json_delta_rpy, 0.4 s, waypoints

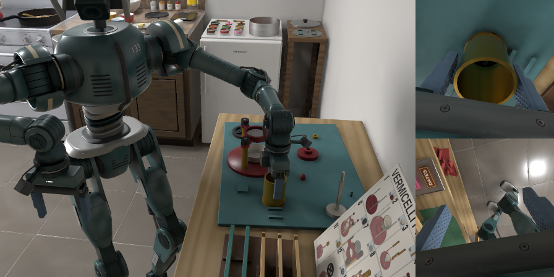R 404 -312 1013, 0 -1 -100, -72 -69 1, 96. L 550 231 915, 0 1 -100, 82 -58 0, 69. Base. Camera 1151 -480 1608, -68 53 -50, 62 78 -1

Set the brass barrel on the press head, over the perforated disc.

{"right": {"position": {"x": 0.2, "y": 0.0, "z": -0.3}}, "left": {"position": {"x": 0.0, "y": -0.2, "z": 0.6}, "rotation": {"roll": -0.1, "pitch": 0.0, "yaw": 0.0}, "grip": 0.47}}
